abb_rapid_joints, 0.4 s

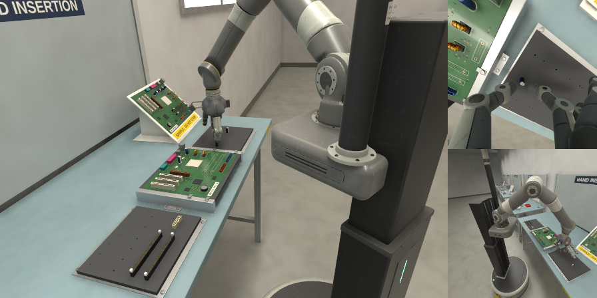R joints 15 47 20 99 -36 44 33, 623 2 65, 0 0 -100, 90 -44 0, 21, tips 0 -23 176, 30 125 157, 0 21 178, -30 122 159. Torso joints 859. Base. Camera -322 658 575, 72 -53 -45, -61 -79 -6
MoveAbsJ [15.5,47.3,20.5,99.4,-36.1,43.8,33.4], vmax, fine, tool0;
g_MoveTo 21.2;
Set_thumb [0.0,-23.4,175.5];
Set_index [30.3,124.9,156.5];
Set_middle [0.0,21.1,178.1];
Set_ring [-30.3,122.1,159.3];
Set_torso [859.5];
Set_base [0.0,0.0,0.0];

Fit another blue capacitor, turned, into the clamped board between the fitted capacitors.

MoveAbsJ [15.1,48.2,20.0,99.4,-36.2,42.8,34.1], vmax, fine, tool0;
g_MoveTo 21.3;
Set_thumb [0.0,-24.1,176.0];
Set_index [30.3,125.1,156.6];
Set_middle [0.0,21.6,177.9];
Set_ring [-30.3,125.9,155.5];
Set_base [0.2,0.0,0.0];
